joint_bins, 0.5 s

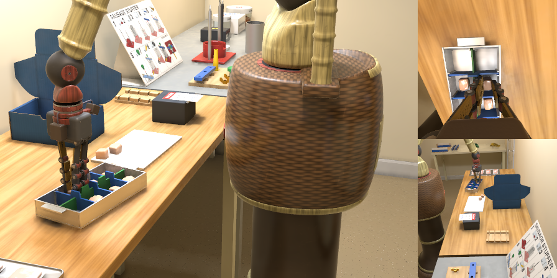R joints -30 35 39 82 -1 24 -38, 524 284 47, 0 -1 -100, 93 -36 0, 21. Torso joints 409. Camera 51 1584 673, 11 -93 -35, -99 -13 1

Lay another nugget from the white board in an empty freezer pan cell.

128 128 128 128 128 128 128 55 128
